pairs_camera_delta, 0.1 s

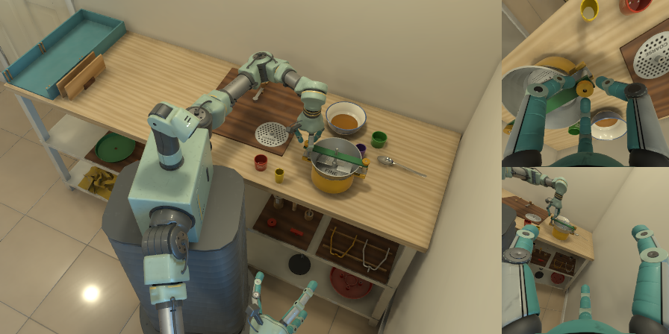R 92 292 1075, 48 -63 62, 88 39 -28, 142, tips 0 -82 147, 71 41 147, -71 41 147. L 207 -90 1682, 1 62 78, -88 -36 30, 37, tips 0 27 147, 23 -13 147, -23 -13 146. Base. Camera 1421, -2 -62 -78

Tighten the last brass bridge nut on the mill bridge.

L: grip=-11 thumb thumb_x=+0 thumb_y=-6 thumb_z=+0 index index_x=-5 index_y=+3 index_z=+0 middle middle_x=+4 middle_y=+2 middle_z=+0 | base forward=+0 left=+0 turn_left=+0.0
